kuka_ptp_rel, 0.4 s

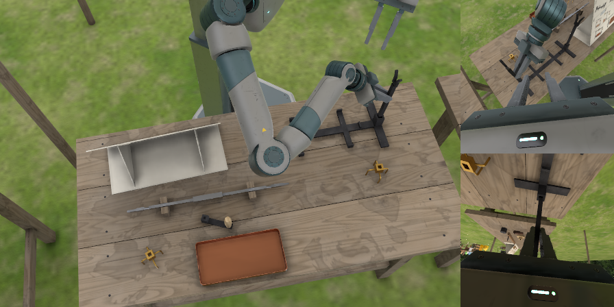R joints 59 41 -77 131 -147 66 49, 570 -49 186, 55 46 -70, -65 76 -1, 13. L joints 90 44 -84 129 -85 55 1, 471 20 327, 2 -63 -78, -99 -9 5, 42. Torso joints 787. Base. Camera 613 -997 1492, -27 35 -90, 86 51 -5

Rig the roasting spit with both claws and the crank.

R: PTP_REL {A1 -3.05, A2 -0.01, A3 -1.89, A4 -2.40, A5 -4.18, A6 -3.27, A7 -0.09}
R: GRIP(0.3)
